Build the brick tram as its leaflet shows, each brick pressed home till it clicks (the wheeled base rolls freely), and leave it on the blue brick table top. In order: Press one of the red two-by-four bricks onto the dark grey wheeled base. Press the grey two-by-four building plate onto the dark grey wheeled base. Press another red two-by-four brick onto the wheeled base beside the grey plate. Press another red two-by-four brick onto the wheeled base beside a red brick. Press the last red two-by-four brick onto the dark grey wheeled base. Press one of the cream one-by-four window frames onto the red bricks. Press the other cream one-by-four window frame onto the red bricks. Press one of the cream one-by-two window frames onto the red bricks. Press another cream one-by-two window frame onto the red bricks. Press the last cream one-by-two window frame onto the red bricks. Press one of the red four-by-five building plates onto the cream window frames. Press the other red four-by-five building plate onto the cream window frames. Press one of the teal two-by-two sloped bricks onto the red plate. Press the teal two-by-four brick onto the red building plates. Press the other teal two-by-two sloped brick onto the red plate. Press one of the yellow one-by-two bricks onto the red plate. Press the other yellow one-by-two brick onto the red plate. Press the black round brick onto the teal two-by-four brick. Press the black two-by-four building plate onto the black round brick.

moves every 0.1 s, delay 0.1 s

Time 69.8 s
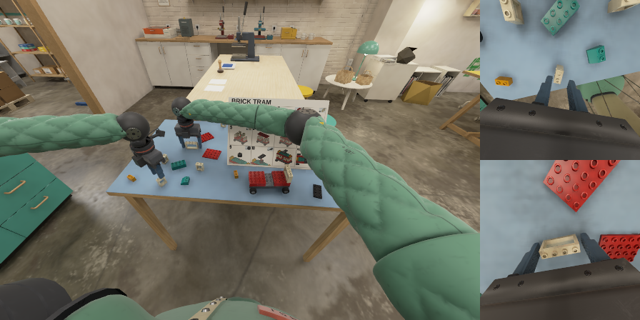C544 R439634414499600500600501497078e554569359 L422621354501600500585499447030e318543287 E506543

hold
hold
hold
hold
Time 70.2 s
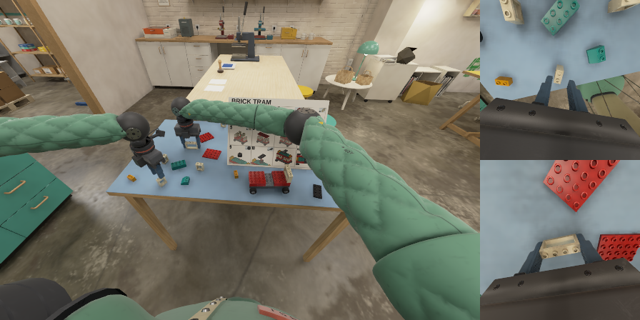C544 R439634414500600500600500497063e553569359 L422621354501600500585499447030e318543287 E506543

hold
R501489499500501501500
R502480498
R504473496
R507470494500502500500
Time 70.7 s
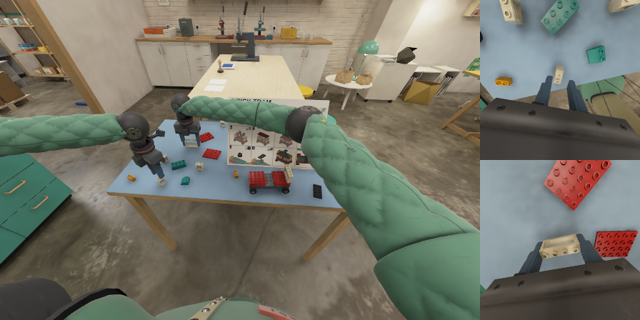C544 R440629414500600500600500496063e554567359 L422621354501600500585499447030e318543287 E506543

R513470489500505500500
R518472485500509500500
R524477480500512500500
R528483476499515500500
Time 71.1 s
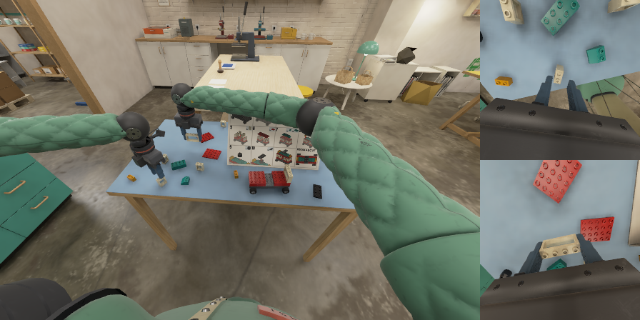C544 R445617409500600501599501486063e562561360 L422621354501600500585499447030e318543287 E506543

R535488472499519500500
R541491467499524500500
R546495463499529500500
R548497460499533500500
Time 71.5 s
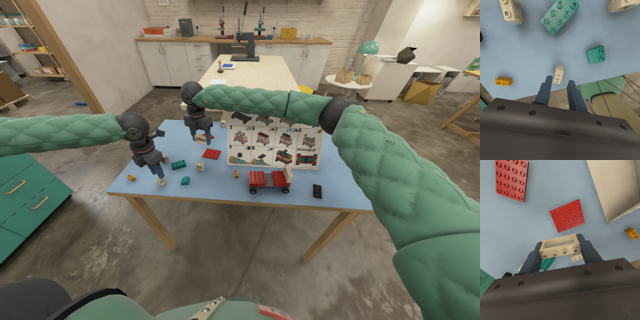C544 R460613397500600501591501458063e579559359 L421621354501600500585499447030e317543287 E506543

R550499459499535500500
R550499459499535500500
R550500458499535500500
R549500459499533500500
